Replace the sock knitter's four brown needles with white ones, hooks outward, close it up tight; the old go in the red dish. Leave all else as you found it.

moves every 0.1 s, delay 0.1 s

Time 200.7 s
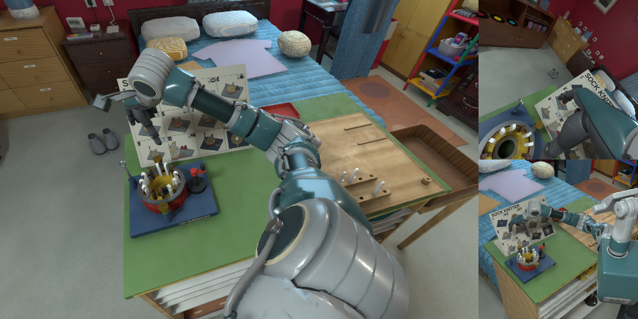C548 R438606372500600500430500571096t515488623i524605624m506606625r490540566l478539560e529593342 E440548

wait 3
R501499498
R501498497
hold
R500499498
hold
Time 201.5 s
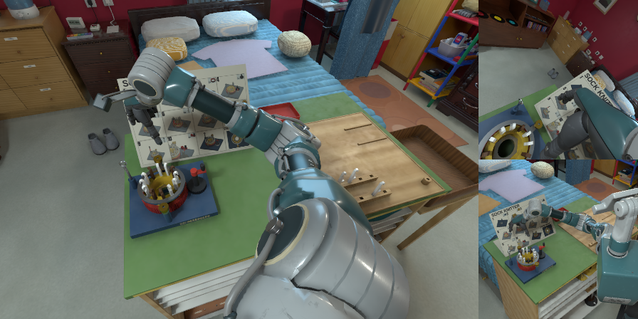C548 R438606372500600500430500571096t515488623i524605624m506606625r490540566l478539560e529593342 E440548

hold
R498511504t500505501i500492501m500495500
R497523509t500510501i500486501m500489500
R497529511t500511501i500486501m500488500
R497523510501501500500t500513500i500489500m500488500
R498513505t500512500i500489500m500488500
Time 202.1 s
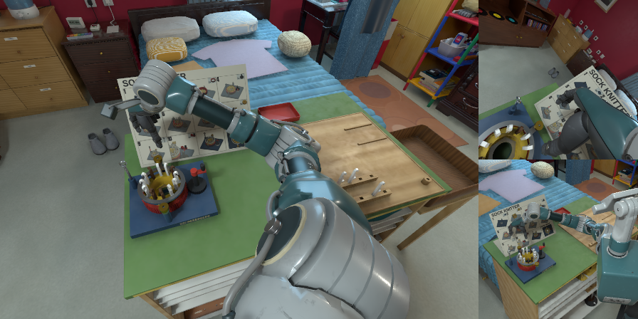C548 R436616376500600500430500571077t515500624i524590626m506594625r490540566l478539560e529596340 E440548

Rt500513500i500489500m500488500
Rt500514500i500489500m500488500
Rt500512500i500488500m500488500
R501499499500500500500t500510500i500490500m501488500
Rt500508500i500494500m501495500
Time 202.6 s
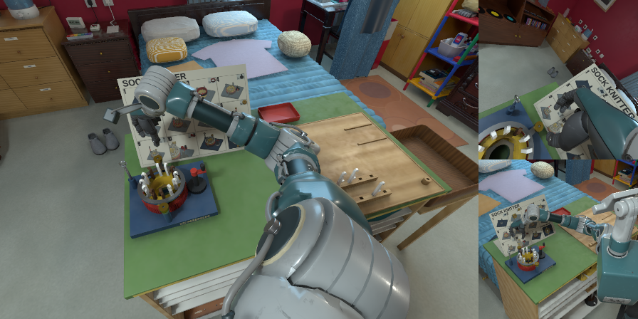C548 R436617377500600500430500571040t515519624i524572626m506575625r490540566l478539560e529597340 E440548

Rt500502500i500497500m500495500
Rt500503500m500497500
Ri500497499
Rt501513497i499493498m500494498r500501498l501500498
Rt500501500i500499500m500499500r500501500l501500499
